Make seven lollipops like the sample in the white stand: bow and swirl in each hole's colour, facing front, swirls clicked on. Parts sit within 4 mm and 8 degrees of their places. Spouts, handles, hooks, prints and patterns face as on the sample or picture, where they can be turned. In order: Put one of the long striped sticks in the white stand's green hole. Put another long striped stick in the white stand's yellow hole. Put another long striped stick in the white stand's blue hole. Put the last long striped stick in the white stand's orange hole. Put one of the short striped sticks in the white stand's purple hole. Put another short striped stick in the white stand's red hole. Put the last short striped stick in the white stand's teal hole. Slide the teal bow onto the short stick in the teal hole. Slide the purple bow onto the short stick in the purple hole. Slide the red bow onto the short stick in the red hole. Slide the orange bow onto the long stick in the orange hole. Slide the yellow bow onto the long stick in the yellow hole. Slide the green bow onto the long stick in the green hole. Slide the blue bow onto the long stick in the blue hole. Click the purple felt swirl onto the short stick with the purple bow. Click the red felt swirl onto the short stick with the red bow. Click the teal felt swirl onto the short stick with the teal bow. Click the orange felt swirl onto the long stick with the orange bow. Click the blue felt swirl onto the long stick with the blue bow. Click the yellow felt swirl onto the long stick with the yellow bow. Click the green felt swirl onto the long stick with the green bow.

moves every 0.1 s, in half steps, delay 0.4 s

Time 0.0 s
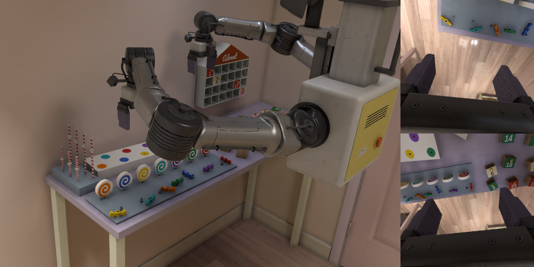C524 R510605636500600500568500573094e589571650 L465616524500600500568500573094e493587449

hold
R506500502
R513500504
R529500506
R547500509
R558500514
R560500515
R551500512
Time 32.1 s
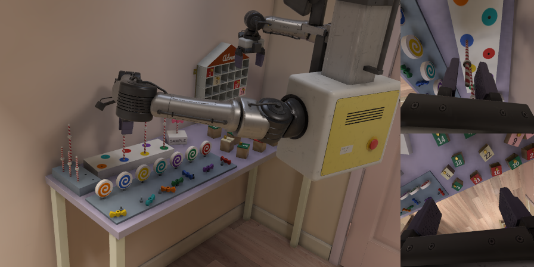C524 R558605665500600500587500550094e639570663 L445651586493600498462500592028e465593508

L498458499500502500500e503484497
L488462497500512500500e502484499
L475462493500524500500
L463470490500532500500
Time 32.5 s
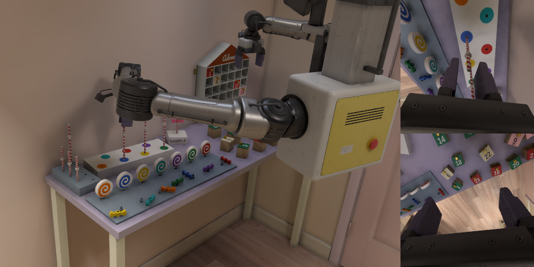C524 R558605665500600500587500550094e639570663 L445642586493600498462499592028e466591508

L454480485498536499500
L450488484498536499500
L446492485500536500500
L444496485499536502500
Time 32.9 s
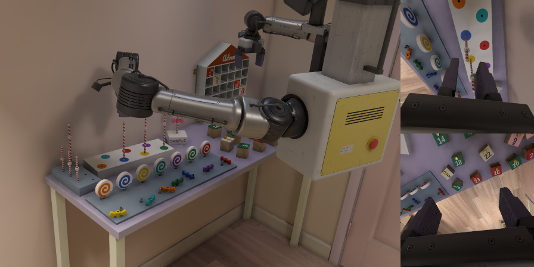C524 R558605665500600500587500550094e639570663 L441633585493600499473499596028e466588507

L444500485499536502500
L444500485499536502500
L444502485499536502500e499496512
L444502485499538502500e501492513
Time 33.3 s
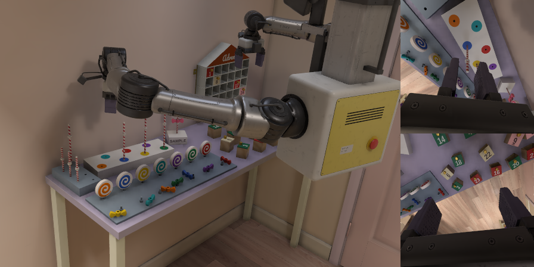C524 R558605665500600500587500550094e639570663 L430631582493600500500500600028e466589507

L445504483499538502500e498498516
L445508483499536502500
L446512485499536502500
L452518487499536502500
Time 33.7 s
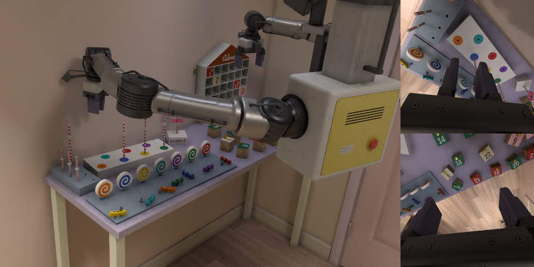C524 R558605665500600500587500550094e639570663 L418631578493600502528500596028e466589509

L458522488499534502500
L469526491499528502500
L481528495499520502500
L492520498499510502500
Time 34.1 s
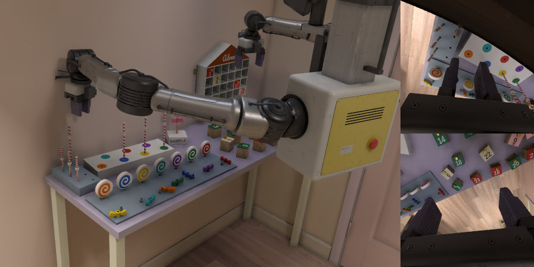C524 R558605665500600500587500550094e639570663 L406633574493600503553501585028e465590514

L498510499
L500504500
hold
hold
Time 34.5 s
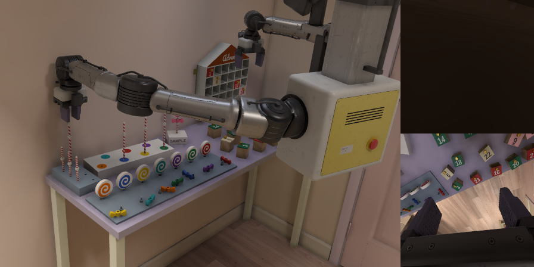C524 R558605665500600500587500550094e639570663 L400639572493600504568502574028e465592516

L501512498
L501526498
L501544498
L501552498
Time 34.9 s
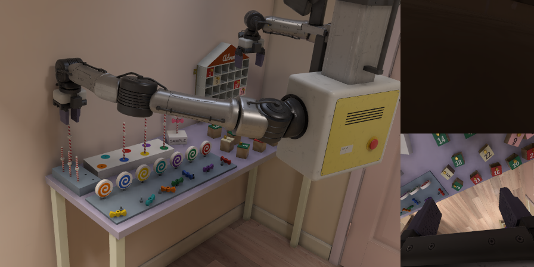C524 R558605665500600500587500550094e639570663 L400639573492600504568502573028e465593516

L501546498
L501532498
L500516500
hold
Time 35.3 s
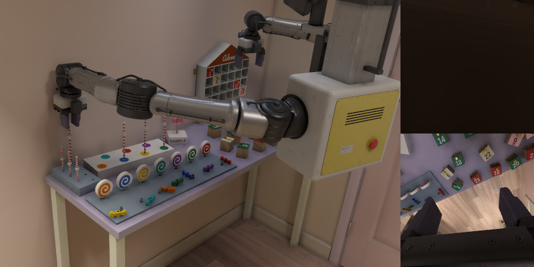C524 R558605665500600500587500550094e639570663 L400646572492600504568502573028e464596515

hold
L500500500500500500478
hold
hold
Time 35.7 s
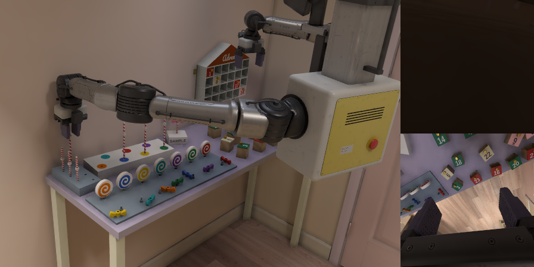C524 R558605665500600500587500550094e639570663 L400652572492600504568502574028e464598515

hold
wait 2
L500498500
L500492500
L499484502500500500497e501488502
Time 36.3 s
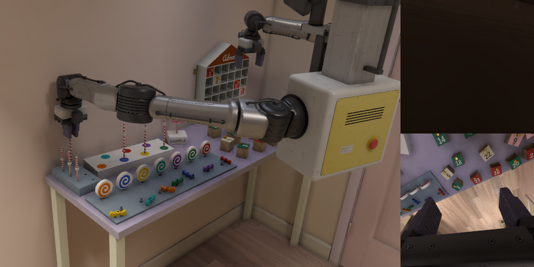C524 R558605665500600500587500550094e639570663 L400652572492600504568502574006e464598515

L499474502e501482504
L499462502
L499456502500500500506
L501454502500498500500
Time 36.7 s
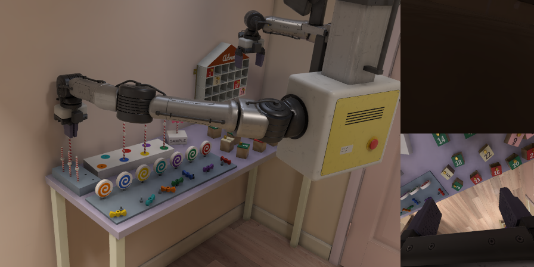C524 R558605665500600500587500550094e639570663 L400651572492600504568502574005e464597515

L504458501500488500500
L509464498500478500500
L517470498500472500500
L525476499500468500500
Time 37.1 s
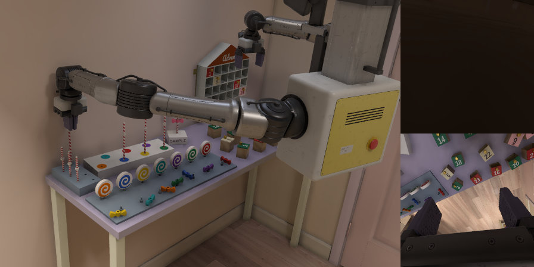C524 R558605665500600500587500550094e639570663 L400643572492600504568502574005e465593516

L532482498500464500500
L534488499500464500500
L534492499500464500500
L535494499501464498500
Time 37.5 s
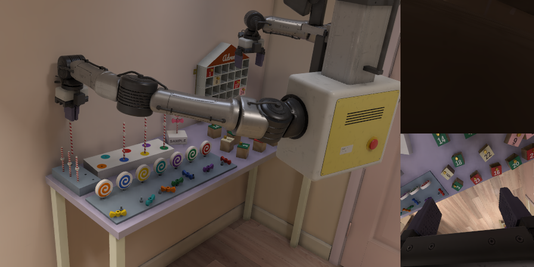C524 R558605665500600500587500550094e639570663 L403635572491600503554502584005e465591513

L538494498500464500500e504494476
L538496498500464500500
L538498498502464501500
L536502497502464501500
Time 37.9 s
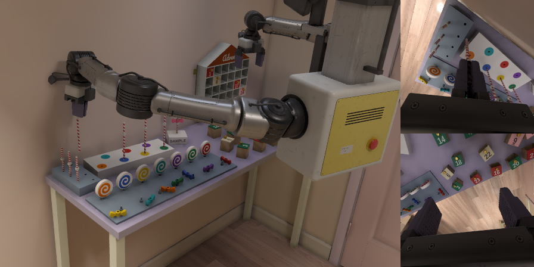C524 R558605665500600500587500550094e639570663 L411633572490600501529502596005e466591507

L535504499502464501500
L534506499499466502500
L532512498499466502500
L529518500502464501500
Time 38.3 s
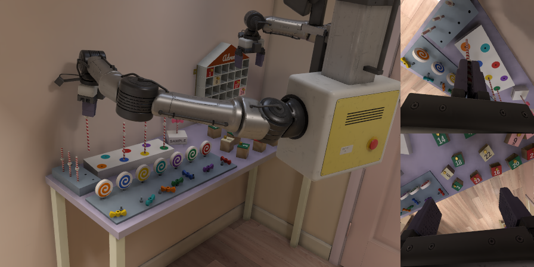C524 R558605665500600500587500550094e639570663 L419632572490599499502501600005e467591503

L521526500502468501500
L513530499501474502500
L506532500499484502500
L502532499500494500500
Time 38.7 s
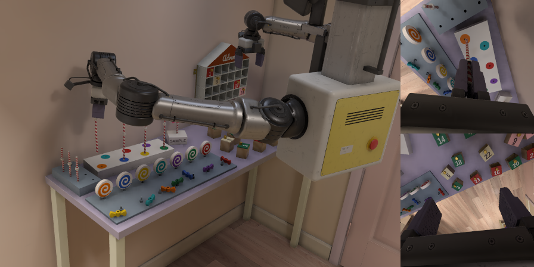C524 R558605665500600500587500550094e639570663 L426634572489599496476501597005e467592500

L500524500
L500514500
L500508500
hold
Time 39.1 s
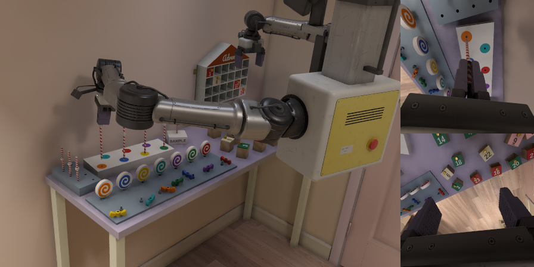C524 R558605665500600500587500550094e639570663 L429641572489599495460500592005e467594499

hold
hold
L499504502
L499508502
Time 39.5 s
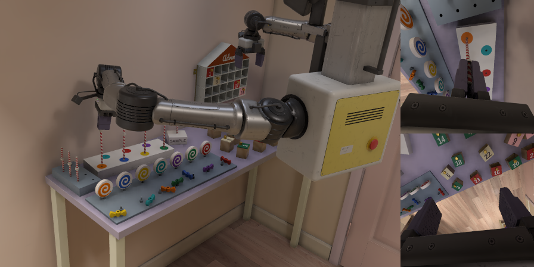C524 R558605665500600500587500550094e639570663 L429644572489599495460500592005e467595499

L499510502e499496504
L500512500e499496504
L500514500e499500502
L500520500e500504500
L500524500
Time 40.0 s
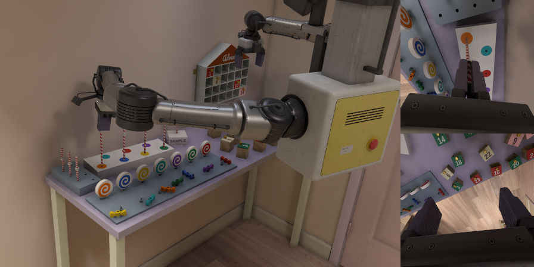C524 R558605665500600500587500550094e639570663 L428645572489599495460500592005e467595500

L498524499
L498518499
L501510498
L500504500
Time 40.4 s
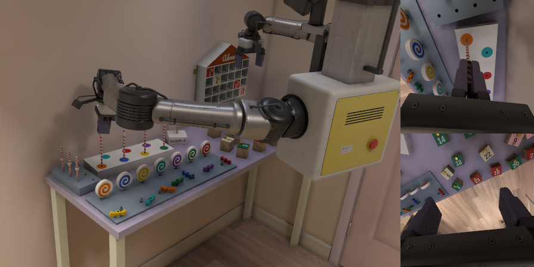C524 R558605665500600500587500550094e639570663 L428649572489599495460500592005e466595500

L500502500
hold
hold
hold
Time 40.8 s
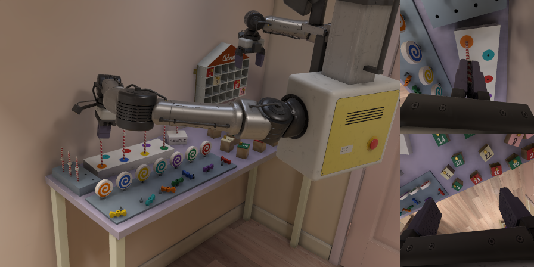C524 R558605665500600500587500550094e639570663 L428652572489599495460500592005e466596500

L500500500500500500523
hold
hold
hold
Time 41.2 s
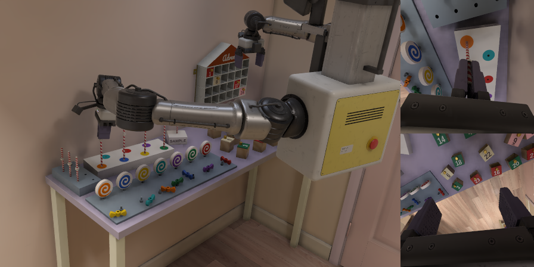C524 R558605665500600500587500550094e639570663 L428652572489599495460500592005e466596500

hold
hold
L500492500
L500478500
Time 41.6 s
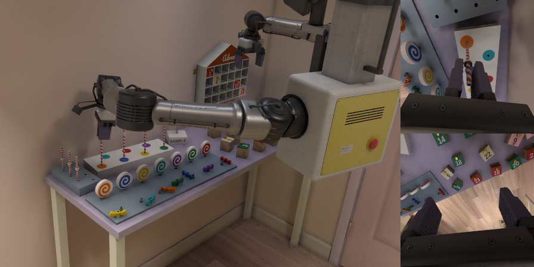C524 R558605665500600500587500550094e639570663 L428652572489599495460500592026e466596500

L500464500
L500450500
L500448500
L500456500
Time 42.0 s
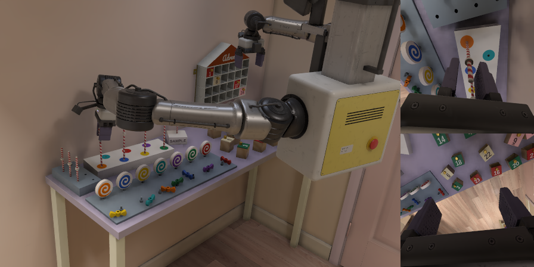C524 R558605665500600500587500550094e639570663 L428651572489599495460500592028e466596500

L497460495501508498500
L491460487501520498500
L486466475500528500500
L480476466500532500500
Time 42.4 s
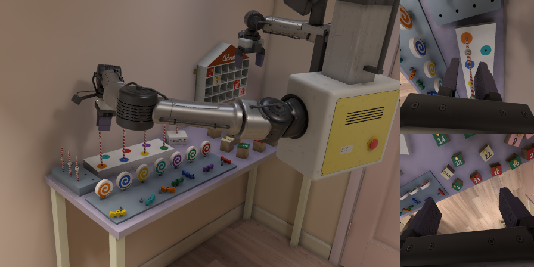C524 R558605665500600500587500550094e639570663 L428641572489599495460500592028e467594499

L476488458501536498500
L473496455502538501500
L474502453502536501500
L474506453500536500500
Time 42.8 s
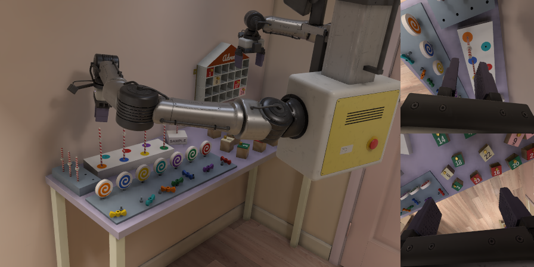C524 R558605665500600500587500550094e639570663 L426633568489599498476500597028e468594495

L475510456499536502500
L476516460499536502500
L479524463499536502500
L482530468499538502500
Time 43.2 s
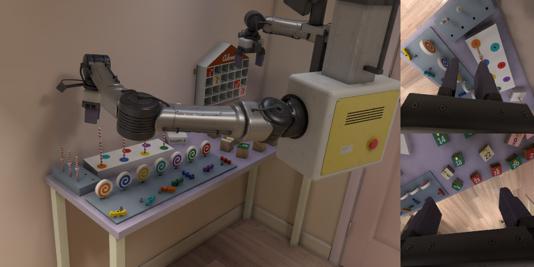C524 R558605665500600500587500550094e639570663 L421632558489599502503499600028e469598488

L485536473501538502500
L487542480501536502500
L490548483501536502500
L493552488499536502500
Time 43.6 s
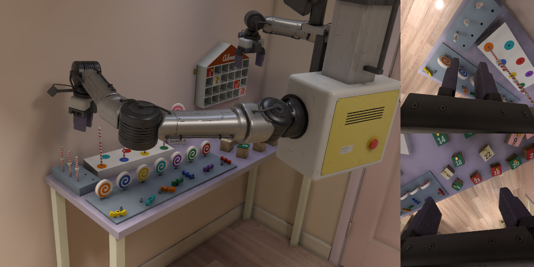C524 R558605665500600500587500550094e639570663 L416636549489599504530499595028e471602483

L496550493499530502500
L497542497501524502500
L498530499501514502500
L500516500499506502500
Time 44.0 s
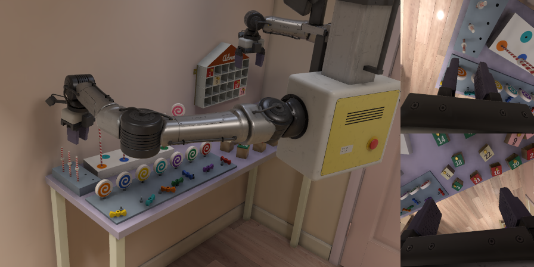C524 R558605665500600500587500550094e639570663 L413646545489599508556499583028e473604480

hold
hold
L500500500
hold
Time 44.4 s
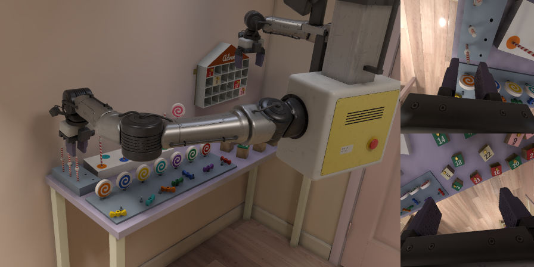C524 R558605665500600500587500550094e639570663 L413654544489599510568500574028e473605479

hold
L501512502
L501524502502500501500
L502542501
L500554500
L500548500
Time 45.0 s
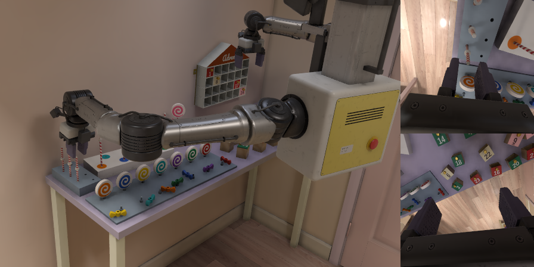C524 R558605665500600500587500550094e639570663 L413655544489599510568500574028e473605479

L500532500
L498514499
hold
L500500500
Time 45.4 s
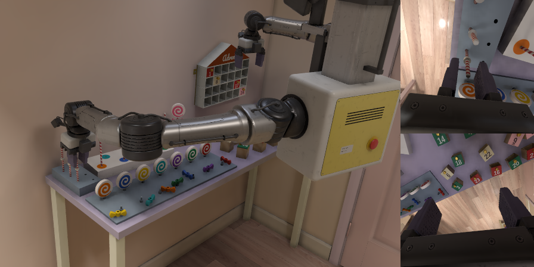C524 R558605665500600500587500550094e639570663 L413665545489599511568500573028e473606480

L500500500500500500478
hold
hold
hold
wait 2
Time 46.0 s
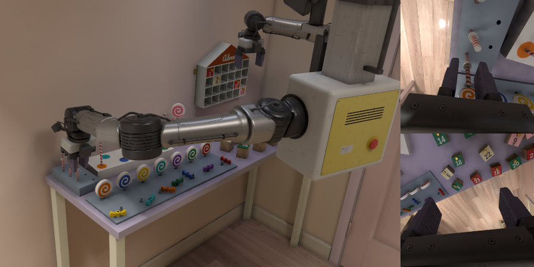C524 R558605665500600500587500550094e639570663 L413667545488599511568500573028e472606480

hold
L500494500
L500484500500500500497
L500472500
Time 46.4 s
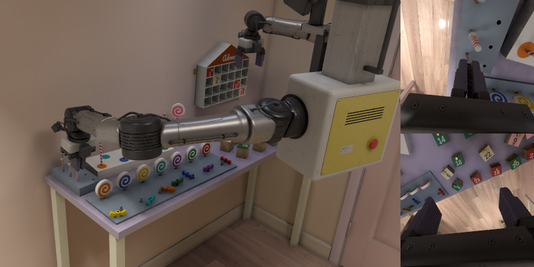C524 R558605665500600500587500550094e639570663 L413667545488599511568500573005e472606480

L500462500
L500456500500500500505
L502452501
L501442502500502500500
